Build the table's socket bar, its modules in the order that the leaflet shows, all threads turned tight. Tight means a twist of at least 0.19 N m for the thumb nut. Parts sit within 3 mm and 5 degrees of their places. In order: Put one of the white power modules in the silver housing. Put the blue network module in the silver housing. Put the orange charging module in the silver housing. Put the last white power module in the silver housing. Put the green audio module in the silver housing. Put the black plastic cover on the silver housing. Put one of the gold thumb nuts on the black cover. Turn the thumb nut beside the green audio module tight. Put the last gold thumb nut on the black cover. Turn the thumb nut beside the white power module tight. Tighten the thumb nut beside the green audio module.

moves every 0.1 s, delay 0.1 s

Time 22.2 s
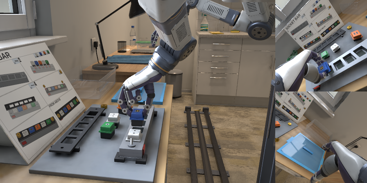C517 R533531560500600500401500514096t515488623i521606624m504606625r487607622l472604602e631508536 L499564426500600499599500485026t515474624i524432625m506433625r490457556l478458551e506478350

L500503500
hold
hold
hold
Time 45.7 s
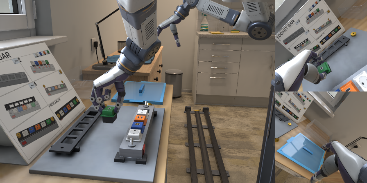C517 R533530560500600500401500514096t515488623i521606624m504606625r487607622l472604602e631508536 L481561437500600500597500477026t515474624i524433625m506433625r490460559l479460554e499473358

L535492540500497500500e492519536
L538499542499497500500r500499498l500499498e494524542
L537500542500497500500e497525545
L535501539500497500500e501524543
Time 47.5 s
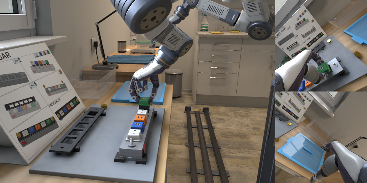C517 R533531560500600500401500514096t515488623i521606624m504606625r487607622l472604602e631508536 L505567465500600499599500484026t515474624i524433625m506433625r490457555l478458550e500491388

L499506500
L500506500
L500506500e500500503
L500507500
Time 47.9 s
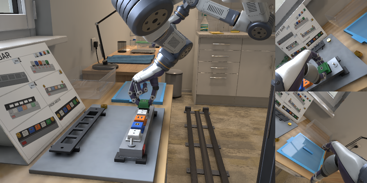C517 R533531560500600500401500514096t515488623i521606624m504606625r487607622l472604602e631508536 L505569465499600499599501484026t515474624i524433625m506433625r490457555l478458550e501493388

L499506500
L500506500
L500506500
L500507500
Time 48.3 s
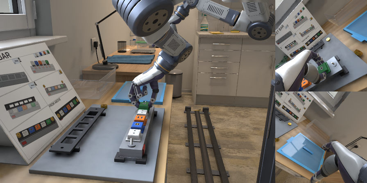C517 R533531560500600500401500514096t515488623i521606624m504606625r487607622l472604602e631508536 L505571465499600499599501484026t515474624i524433625m506433625r490457555l478458550e501493389

L500507500
L500506500
hold
hold
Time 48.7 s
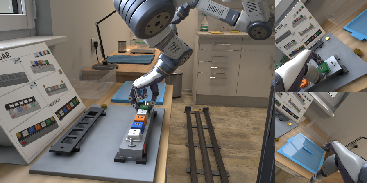C517 R533531560500600500401500514096t515488623i521606624m504606625r487607622l472604602e631508536 L505574465499600499599501484026t515474624i524433625m506433625r490457555l478458550e502494389

L500500500t501488497i499506498m500506498
L500499500t500496499i500502499m500502499
L500494500t500501500i500499500m500499500
L499487500t500503500i500497500m500497500
L495478498t500505500i500495500m500495500e491487495
L488473495t500517500i500483500m500483500r500502504l501502504e488482491
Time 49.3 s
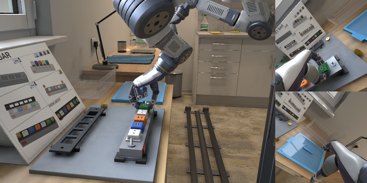C517 R533531560500600500401500514096t515488623i521606624m504606625r487607622l472604602e631508536 L505571465499600499599501484030t515476624i524431625m506431625r490457555l478458550e502493389

L472476488t500521500i500478500m500478500r500501503l500501503e487477482
L459485482t500517500i500483500r500502506l501502505e489476475
L448493477l500501503e491475471
L445498476e493477472
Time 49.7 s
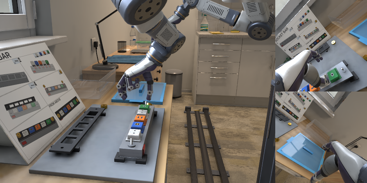C517 R533531560500600500401500514096t515488623i521606624m504606625r487607622l472604602e631508536 L496563461499600499599501484071t515496624i524410625m507410625r490459560l478460554e497486383

L444499477501500500500r500500502l500500502e495479475
L444500477r500500502e496480478
L448500478r500500502l501500502e497482482
L452500479r500500502l501500502
